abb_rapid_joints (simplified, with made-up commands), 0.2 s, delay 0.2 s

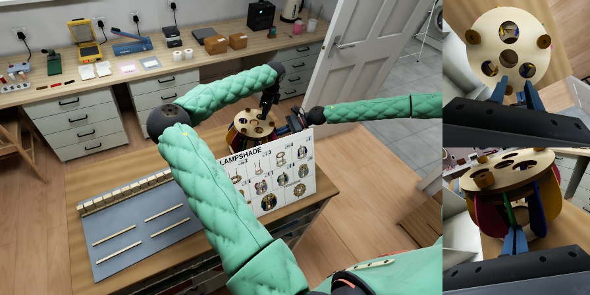R joints 91 47 -119 97 -15 25 -92, 821 -124 91, 17 85 -50, 98 -19 -1, 3. L joints 96 19 -100 85 96 -82 -64, 845 -59 213, -1 0 -100, 77 -63 0, 36. Torso joints 747. Base. Camera 107 410 970, 61 -22 -76, -31 -95 3
T_ROB_R: MoveAbsJ [91.2,46.8,-118.6,96.6,-14.5,24.9,-92.3], v10, fine, tool0;
T_ROB_R: g_MoveTo 2.8;
T_ROB_L: MoveAbsJ [95.6,18.6,-99.6,84.9,95.8,-82.4,-63.6], v10, fine, tool0;
T_ROB_L: g_MoveTo 35.7;
Set_torso [747.2];
Set_base [0.0,0.0,0.0];

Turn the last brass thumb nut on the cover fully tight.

T_ROB_R: MoveAbsJ [91.2,46.8,-118.6,96.6,-14.5,25.1,-92.3], v10, fine, tool0;
T_ROB_R: g_MoveTo 0.0;
T_ROB_L: MoveAbsJ [96.4,18.5,-101.3,83.1,96.8,-81.4,-18.4], v60, fine, tool0;
